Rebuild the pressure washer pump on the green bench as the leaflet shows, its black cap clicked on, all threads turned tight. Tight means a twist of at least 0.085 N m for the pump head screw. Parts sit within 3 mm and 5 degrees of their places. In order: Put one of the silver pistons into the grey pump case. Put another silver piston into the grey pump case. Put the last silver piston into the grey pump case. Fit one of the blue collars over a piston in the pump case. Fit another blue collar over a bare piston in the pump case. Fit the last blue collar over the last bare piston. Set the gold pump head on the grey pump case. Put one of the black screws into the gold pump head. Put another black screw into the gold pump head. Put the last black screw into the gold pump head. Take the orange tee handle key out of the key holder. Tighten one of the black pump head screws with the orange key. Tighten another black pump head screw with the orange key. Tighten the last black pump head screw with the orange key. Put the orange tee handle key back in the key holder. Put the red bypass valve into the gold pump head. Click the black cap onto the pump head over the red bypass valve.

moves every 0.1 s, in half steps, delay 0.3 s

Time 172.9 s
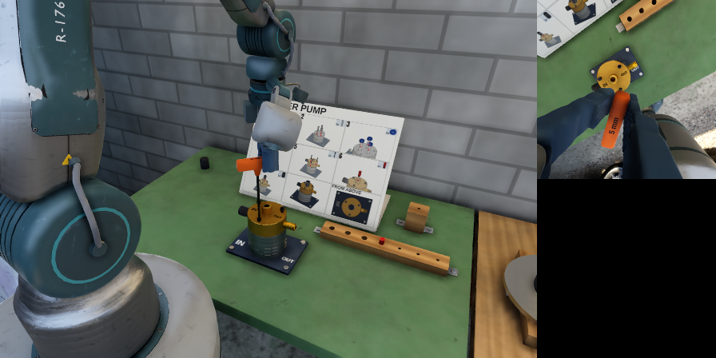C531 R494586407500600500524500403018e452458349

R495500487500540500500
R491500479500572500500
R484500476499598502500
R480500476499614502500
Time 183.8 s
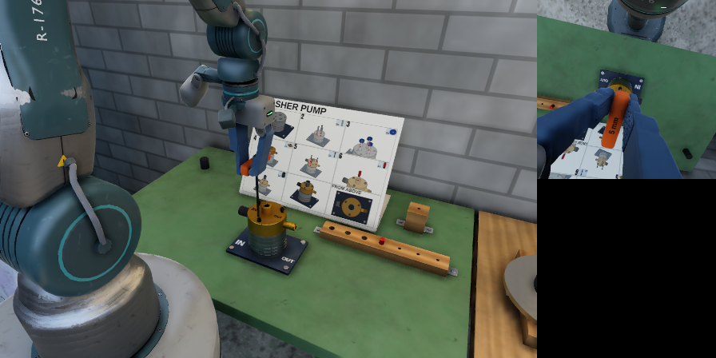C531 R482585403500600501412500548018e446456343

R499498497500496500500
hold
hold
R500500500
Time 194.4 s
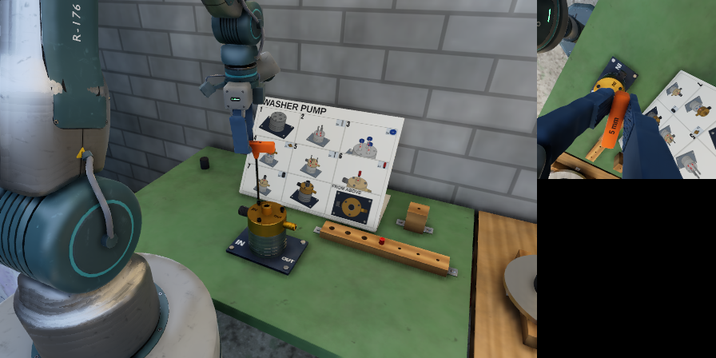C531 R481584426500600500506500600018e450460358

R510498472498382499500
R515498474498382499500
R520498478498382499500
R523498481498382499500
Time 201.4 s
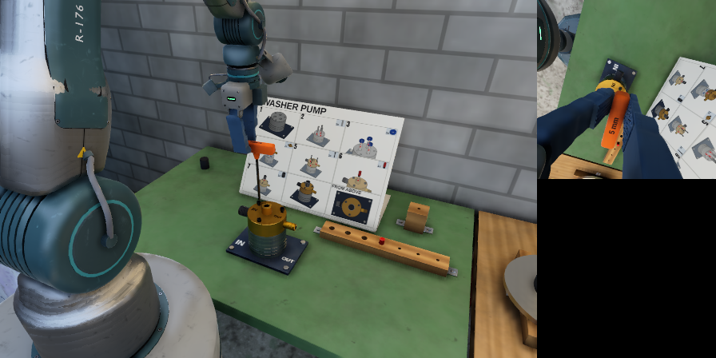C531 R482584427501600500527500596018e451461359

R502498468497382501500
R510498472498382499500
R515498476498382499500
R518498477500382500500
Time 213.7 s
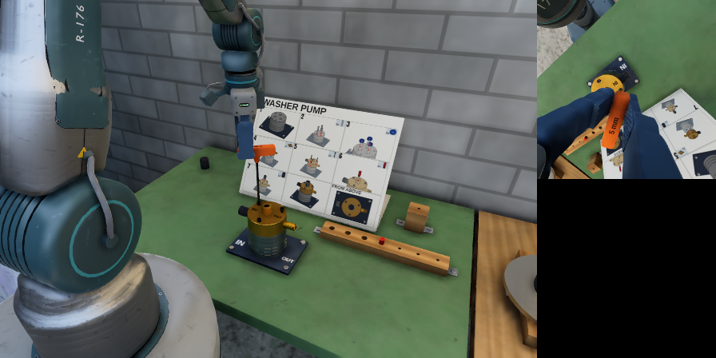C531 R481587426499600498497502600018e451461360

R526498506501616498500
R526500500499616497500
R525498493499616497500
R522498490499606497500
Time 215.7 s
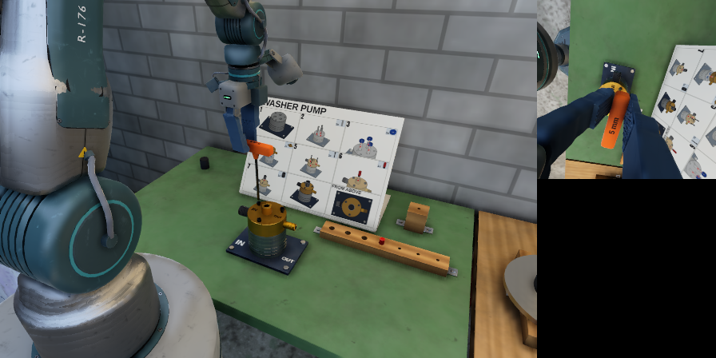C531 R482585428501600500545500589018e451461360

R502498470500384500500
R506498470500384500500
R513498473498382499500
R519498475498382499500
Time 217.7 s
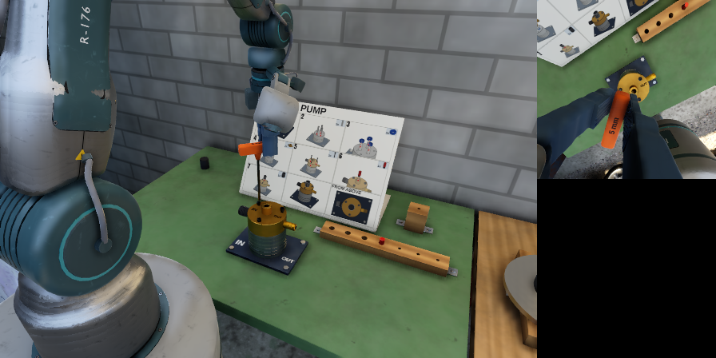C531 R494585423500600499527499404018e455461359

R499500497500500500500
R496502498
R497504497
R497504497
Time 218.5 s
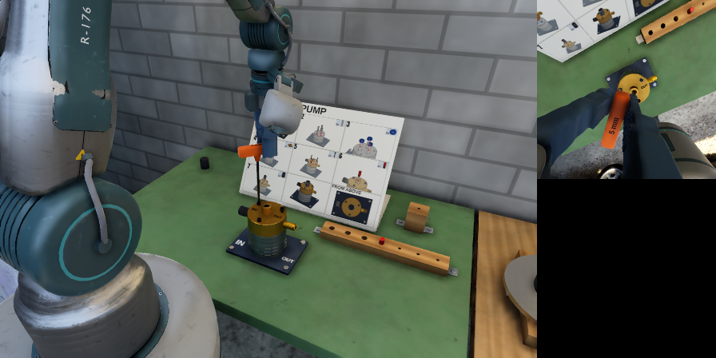C531 R494586423500600500531500405018e455461359

R491498481500572500500
R487500475500598500500
R480500476501614503500
R476500479501616503500
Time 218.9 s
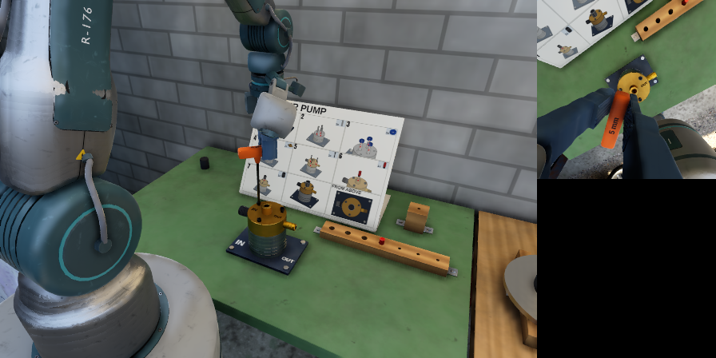C531 R494587422500600500517500402018e456461359

R473500487500616504500
R471500492500616504500
R470500498502618505500
R469500502502618505500
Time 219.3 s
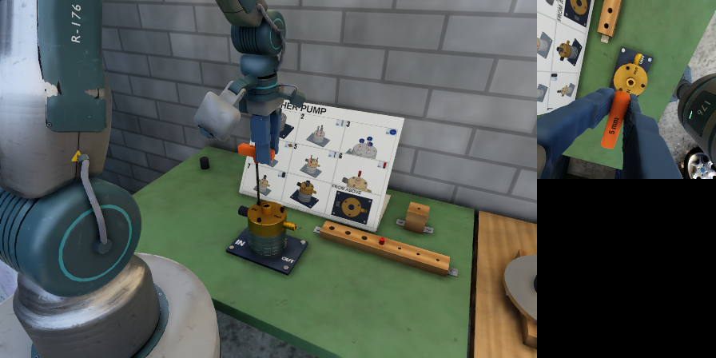C531 R491587417502600500446501416018e453460355

R470500509505616504500
R473500513505616504500
R477500519505616504500
R482500523506616502500
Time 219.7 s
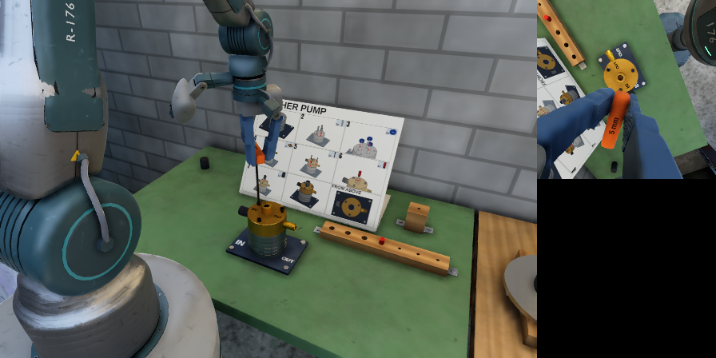C531 R486587417502600499402501481018e451459354

R487500527506616502500
R493500527506616500500
R499500528506618500500
R505500528506618500500
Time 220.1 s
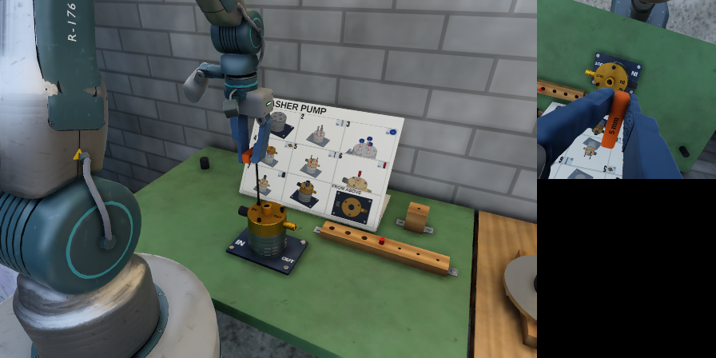C531 R481587420501600498419502559018e450459356

R511500526504616500500
R516500524505616498500
R520500519505616498500
R524500515503618497500
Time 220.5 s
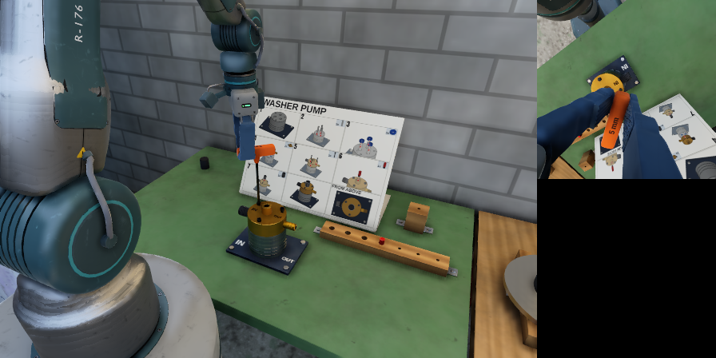C531 R481587425500600498488502599018e451461360

R528500510503618497500
R529500503502616496500
R529500497502616496500
R527500492501614498500
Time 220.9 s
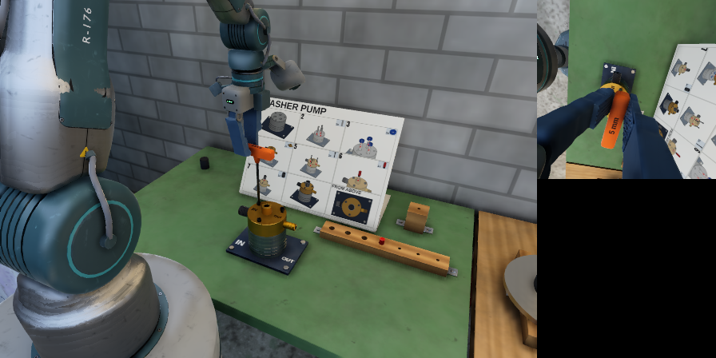C531 R484587429499600499564501577018e453462363

R521500491501596498500
R514498493499572497500
R507492494499538497500
R501484498499510497500
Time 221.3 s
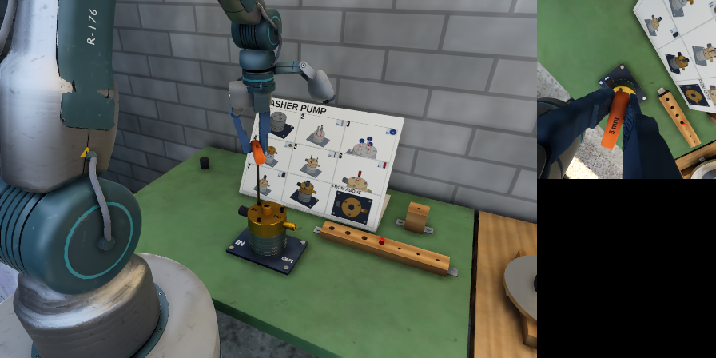C531 R489587429499600500600501507018e455463363

R497482501501484498500
R492486503500464500500
R482494506500432500500
R475496507500404500500
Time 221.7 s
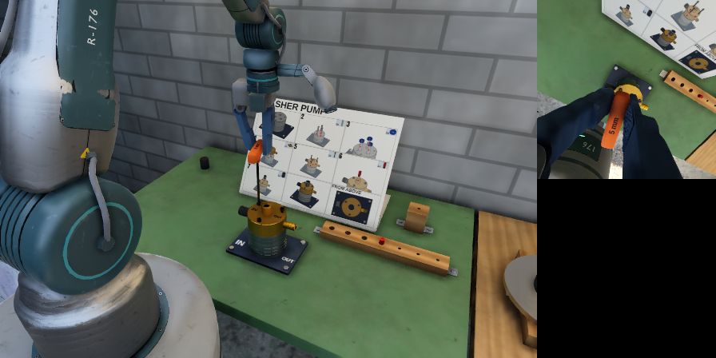C531 R491586429500600500597500475018e455462362

R471498503500386500500
R471498497500384500500
R472498488500384500500
R474498485500382500500
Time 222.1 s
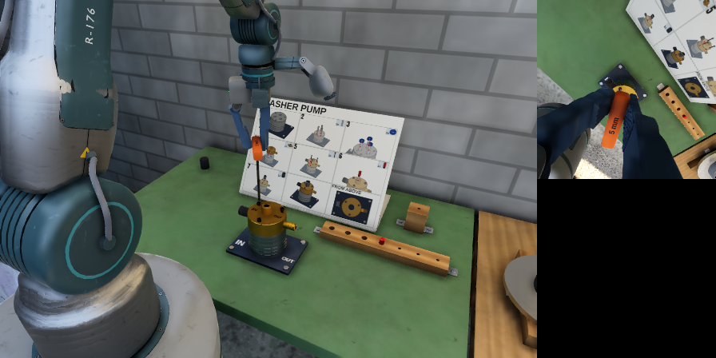C531 R488585430500600500598500518018e454462362

R478496480502382501500
R481498477500382500500
R487498473500382500500
R491498470500382500500
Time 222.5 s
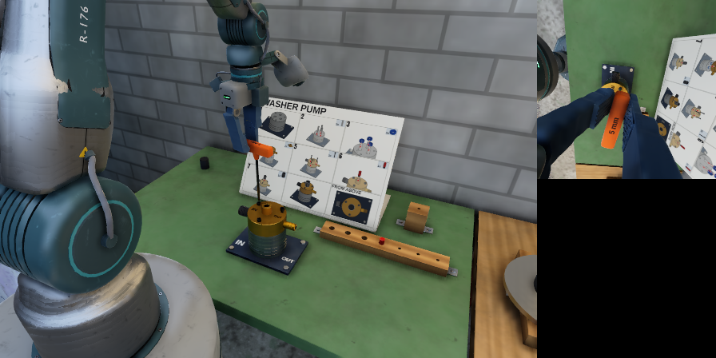C531 R483585429501600500554500584018e452461360

R498498469499382502500
R504498469498382499500
R510498472498382499500
R515498476498382499500
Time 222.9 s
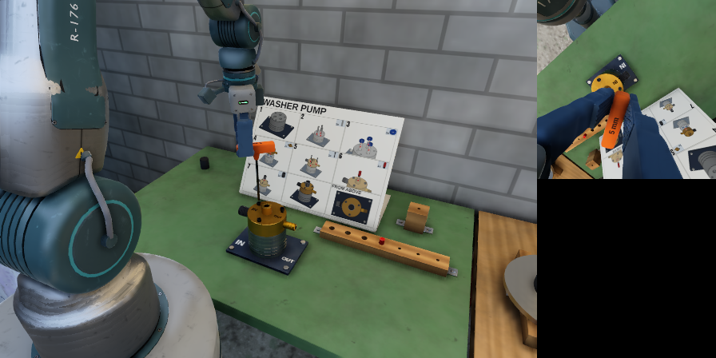C531 R480585424500600501475499597018e450460356

R517498479498382499500
R523498481500382500500
R525496487500382500500
R527496492498382499500
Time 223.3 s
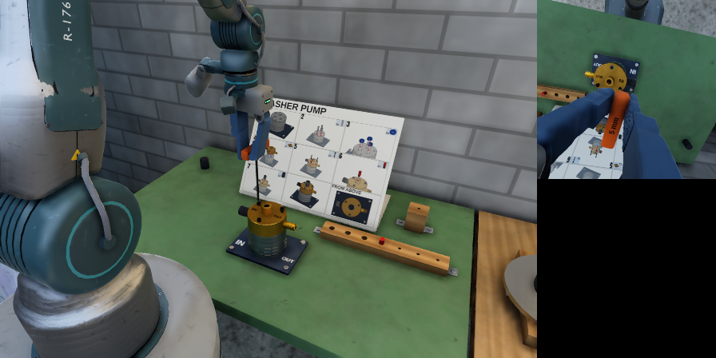C531 R482585419500600500412500548018e449459353

R528498501499382497500
R528498505499382497500
R524498510498382499500
R522498514498382499500
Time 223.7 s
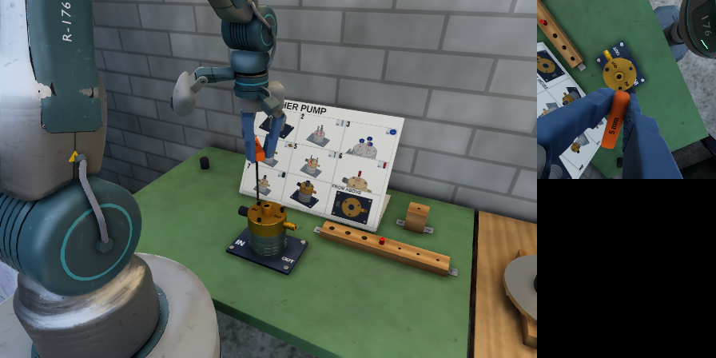C531 R487585416499600500405499468018e451459353

R517498520500382500500
R512498522501386498500
R508498518501406498500
R503496514501432498500
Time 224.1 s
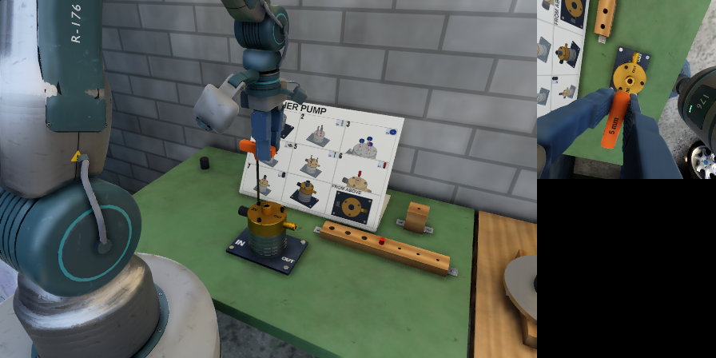C531 R492585418499600499459499409018e454460356

R500496506503462499500
R497498501
R498498499500496500500
hold
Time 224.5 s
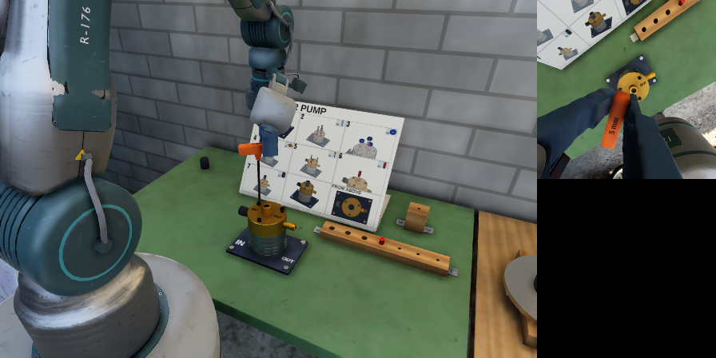C531 R494585423500600499524499403018e455461359

hold
hold
hold
R497500497
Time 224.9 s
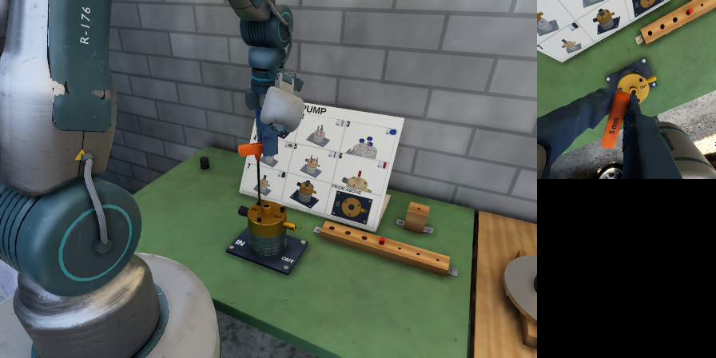C531 R494585423500600499531499405018e455461359

R496504498
R496506498
R498504499
R499504497
R498504495502506501500
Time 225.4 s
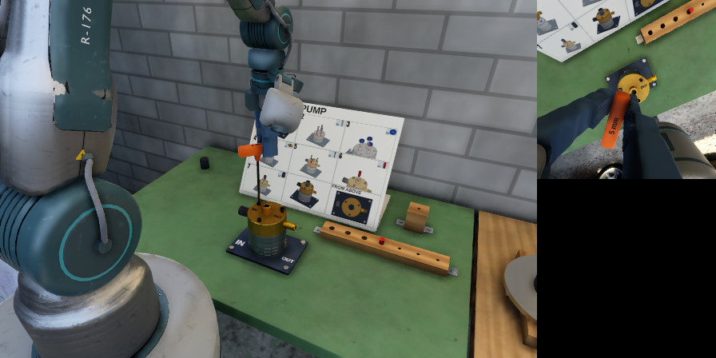C531 R494586423500600499531499405018e456461359

R498502490502522501500
R496500488500542500500
R491500481500574500500
R485500474499604502500
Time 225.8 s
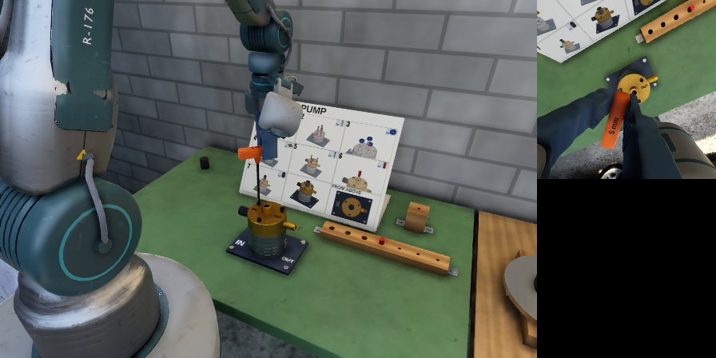C531 R494587423500600500529500404018e456462360

R479500474501622503500
R473500478501626503500
R469500487500626504500
R468500493500626504500
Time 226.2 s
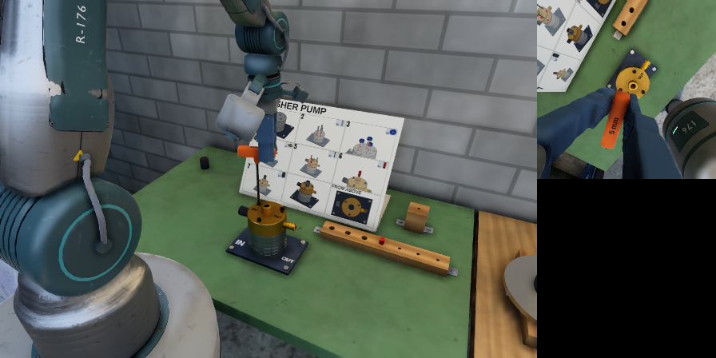C531 R492587419501600501472501404018e454460357

R468500499502626505500
R469500507504624506500
R470500514505624504500
R474500520505626504500
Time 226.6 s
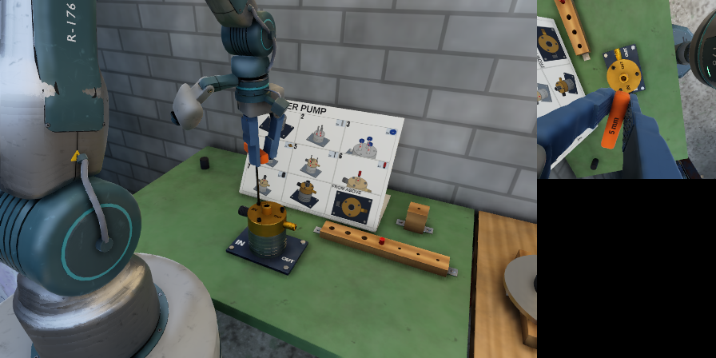C531 R487587416502600499408502461018e452459355

R479500524506626502500
R484500528507626503500
R492500529506626500500
R498500532506626500500
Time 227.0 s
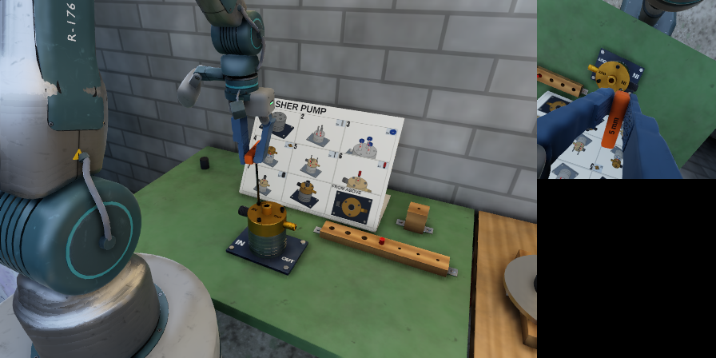C531 R482587419501600498411502545018e450459356

R507500531506626500500
R512500529506624500500
R519500523505624498500
R522500520505626498500
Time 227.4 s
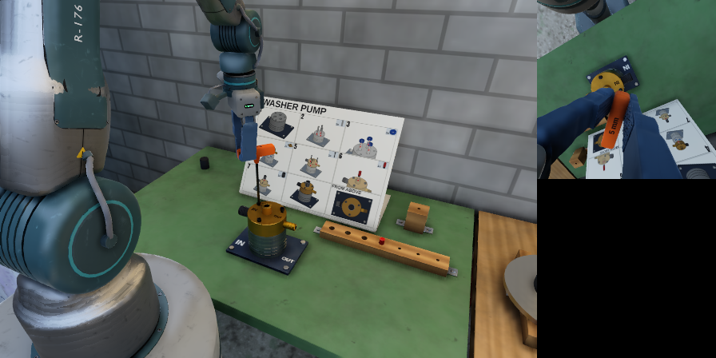C531 R480587425500600498478502598018e451460359

R527500513503626497500
R529500508503622497500
R524500504502602496500
R515498500502576496500
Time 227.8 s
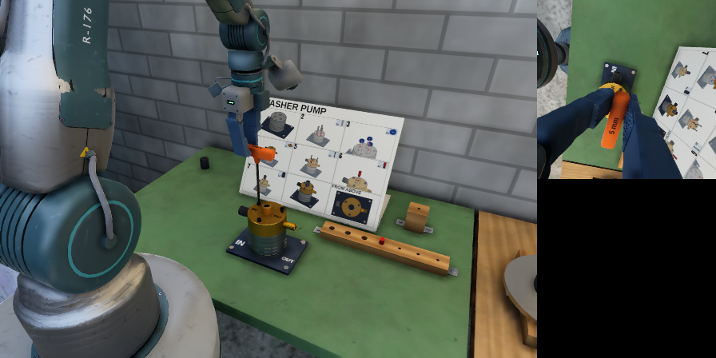C531 R484587429499600499561501579018e453462362

R507492499501540498500
R501484498501510498500
R496482500500484500500
R489488500501464498500
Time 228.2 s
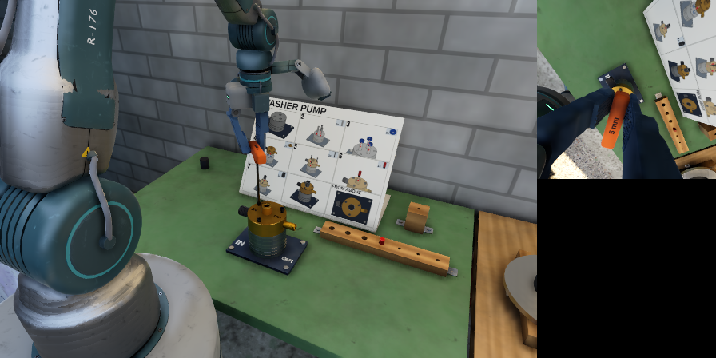C531 R488587430500600500596500526018e455463364

R482494497500432500500
R475496492500404500500
R473496487500388500500
R475496483500384500500
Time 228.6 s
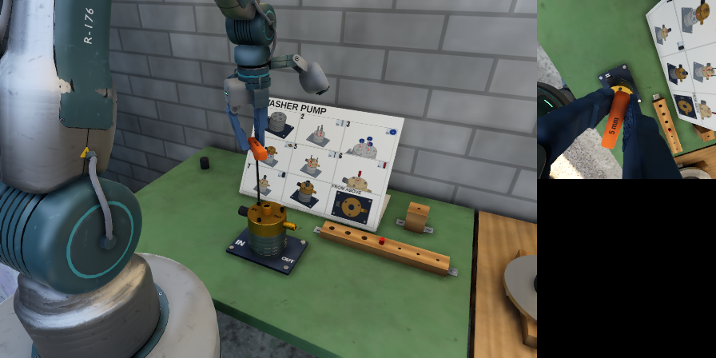C531 R487585430501600500591500540018e454462362

R481498479500384500500
R484498476499384502500
R490498472499384502500
R495498470500384500500
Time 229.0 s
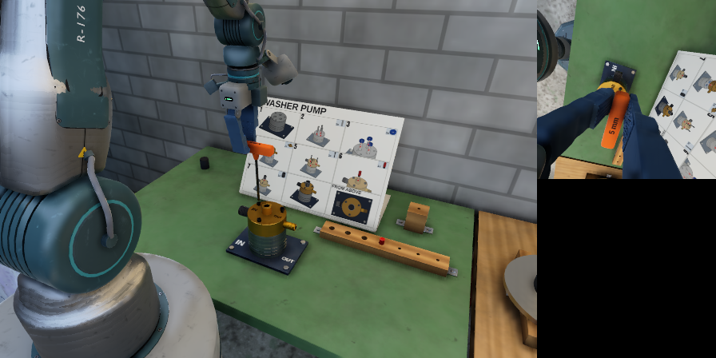C531 R482585428501600500537500593018e451461360

R502498470500384500500
R506498470500384500500
R512498472498382499500
R516498476498382499500
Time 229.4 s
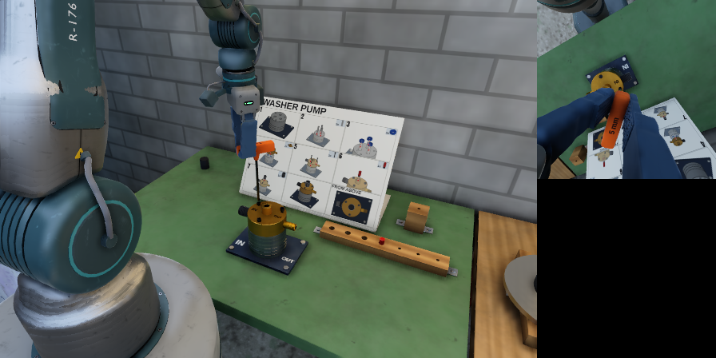C531 R480585423500600500458500591018e450459356

R521498481498382499500
R522498483498388499500
R520498489498408499500
R516496494500434500500
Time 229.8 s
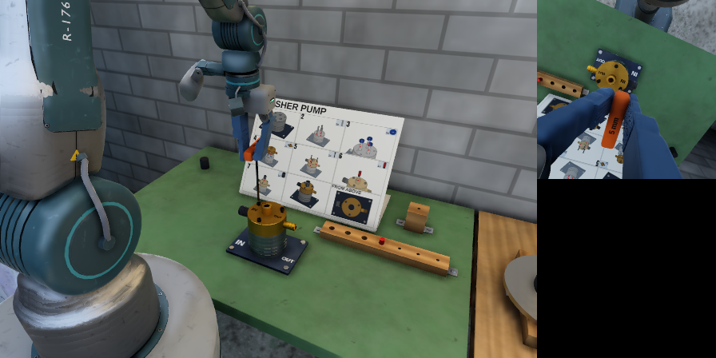C531 R483585418500600500405500531018e449459353

R508498497500462500500
hold
R499498497501496498500
hold
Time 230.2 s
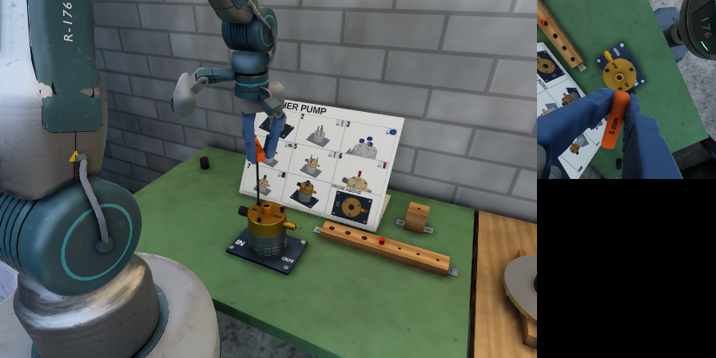C531 R487585416499600500404499474018e451459353

hold
R500500500500500500500
R500502500
R500504500
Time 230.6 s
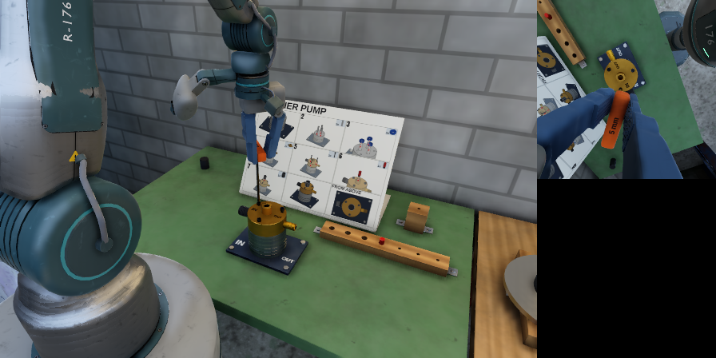C531 R487585416500600500405500470018e451459353

R498504499
R498504499
R496504498500506500500
R494504500500522500500
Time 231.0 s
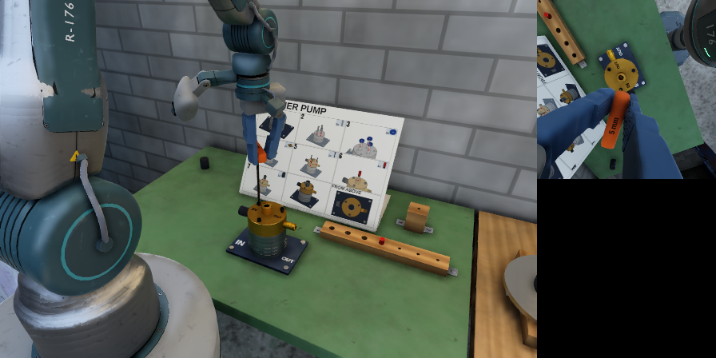C531 R487586416500600500405500470018e451459353

R488502502502538501500
R483498504502558501500
R480498507502574501500
R480498511502584501500
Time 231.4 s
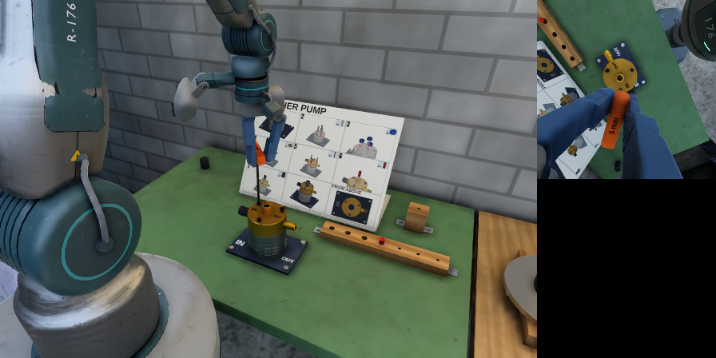C531 R486587416500600499402500479018e452459354

R481498514504586502500
R485498515504584502500
R489498517506584502500
R490498518506584500500
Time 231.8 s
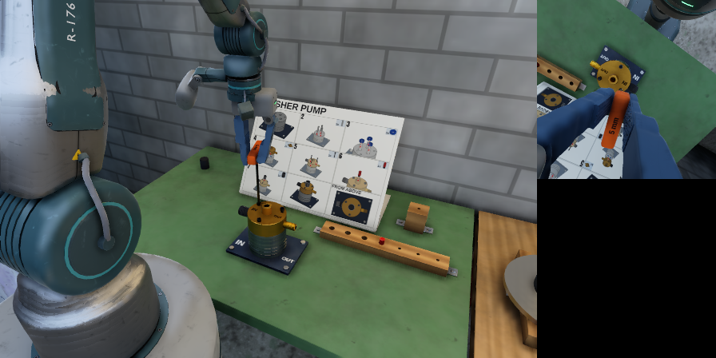C531 R483587418501600498405501531018e450459355

R493498521504586500500
R495498522504586500500
R500498522504584500500
R502498516505570498500
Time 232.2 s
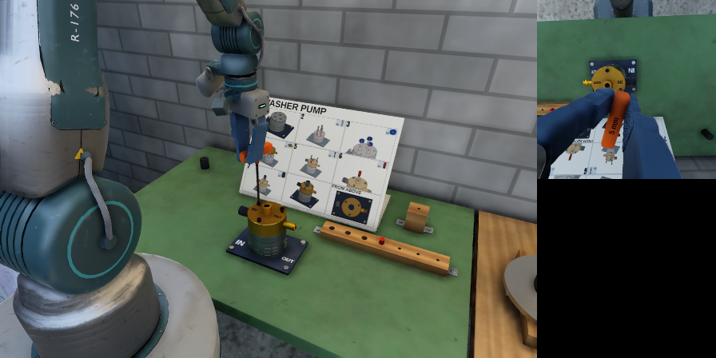C531 R481587421500600498437501578018e450460357

R502498510505552498500
R502498505505530498500
R501498503504516500500
hold
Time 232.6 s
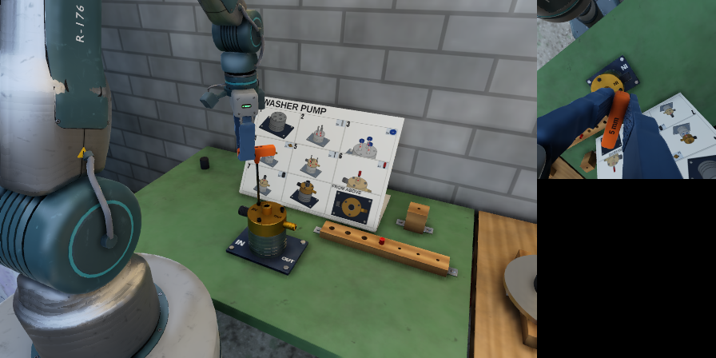C531 R481587425500600498484502599018e451461360

hold
hold
R498496499503494499500
R497494497503486499500
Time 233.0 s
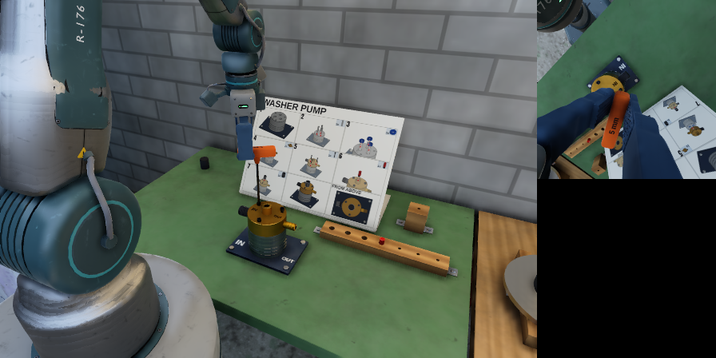C531 R481587425499600499492501600018e451461360

R499486497503486499500
R500476496503490499500
R503474493503476499500
R507478483501452498500
R518486477500418500500
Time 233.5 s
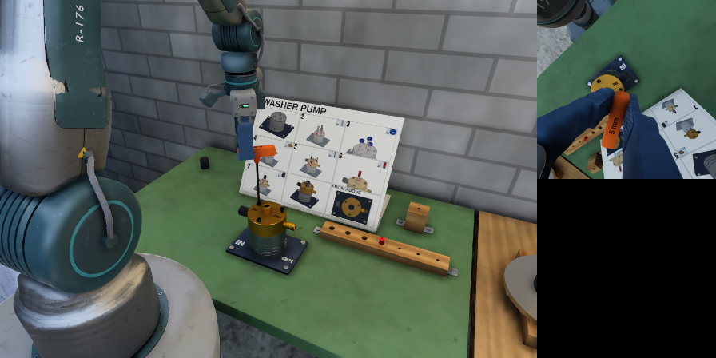C531 R481587425500600499486501599018e451460359

R528492470500392500500
R538496466498380499500
R543496464498376499500
R549496466498376499500
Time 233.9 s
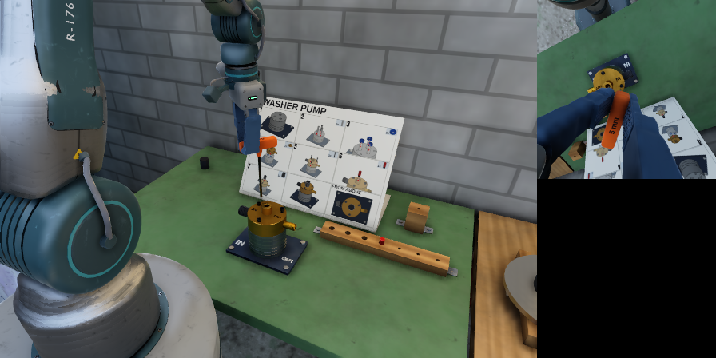C531 R482583423500600500456500590018e450459355

R553496468498374499500
R553498472499374497500
R552498474499374497500
R547498481499374497500
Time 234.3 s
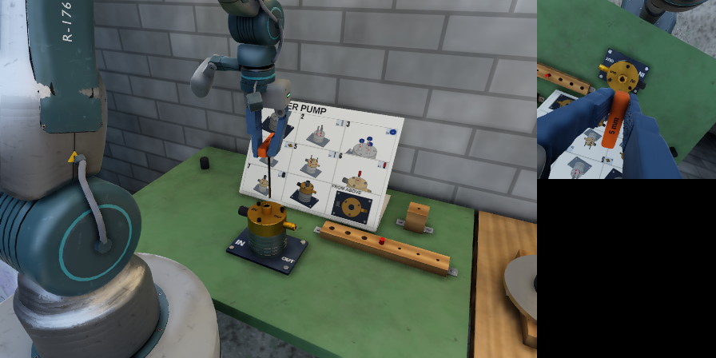C531 R491582416499600501403499526018e452459352

R542498487499374497500
R536500498499374497500
R526502505499380497500
R515502511498402499500
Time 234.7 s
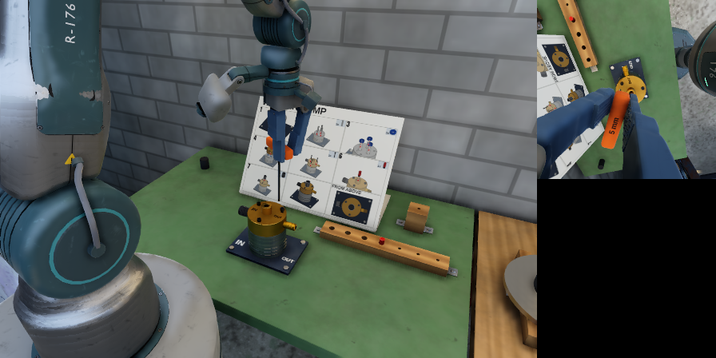C531 R501582412499600501418500442018e455459352

R506502511498430499500
R501502507501462498500
hold
hold
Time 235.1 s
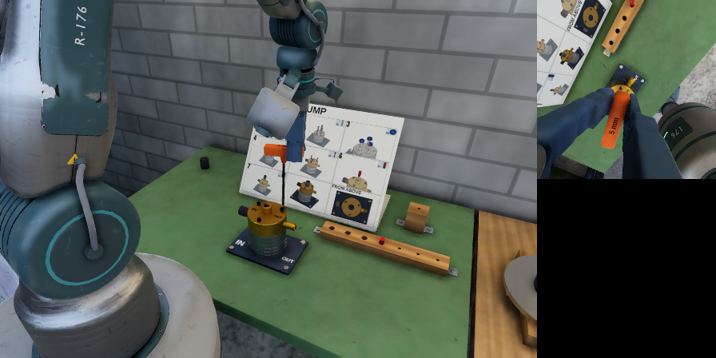C531 R508583412499600500486500401018e459461354

R498496499500500500500
hold
hold
hold
